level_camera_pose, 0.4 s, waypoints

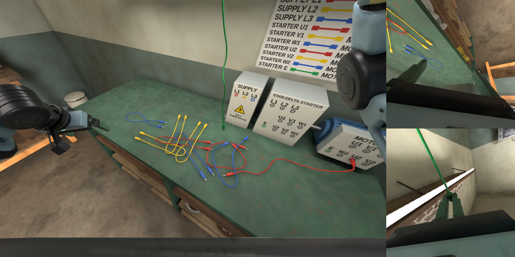R 27 -162 395, -50 9 86, -87 -2 -50, 10. L -380 341 320, -10 86 49, -98 0 -21, 110. Base. Head 0 46. Camera 1349, 0 72 70, 100 0 0
R507459349450509586413498450010 L405585330490586549402500479110 B500500500 E500500

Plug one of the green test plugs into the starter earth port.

R527459336450509586413497450000 L405585330490587549402501479110
